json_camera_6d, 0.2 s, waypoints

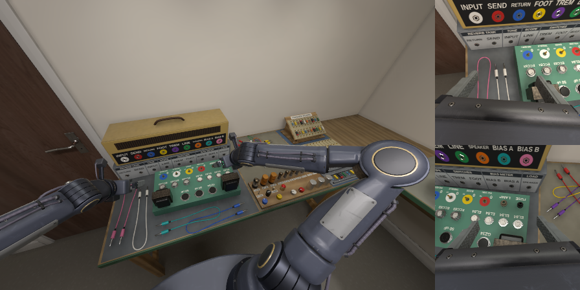R 43 76 701, -28 20 94, 89 -31 34, 110. L -373 161 601, -6 12 99, 100 -5 7, 110. Base. Head -16 41. Camera 726, 0 -75 -66
{"right": {"position": [0.043, 0.076, 0.701], "rotation": [-0.360, -0.929, 0.089, 0.889, -0.312, 0.336], "gripper": 0.110}, "left": {"position": [-0.373, 0.161, 0.601], "rotation": [-0.060, -0.991, 0.121, 0.996, -0.052, 0.068], "gripper": 0.110}, "base": [0.000, 0.000, 0.000], "head": [-0.283, 0.715]}

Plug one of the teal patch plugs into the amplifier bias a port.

{"right": {"position": [0.043, 0.078, 0.699], "rotation": [-0.355, -0.933, 0.063, 0.881, -0.311, 0.357], "gripper": 0.110}, "left": {"position": [-0.373, 0.161, 0.601], "rotation": [-0.061, -0.991, 0.121, 0.996, -0.053, 0.068], "gripper": 0.110}, "base": [0.000, 0.000, 0.000], "head": [-0.280, 0.715]}
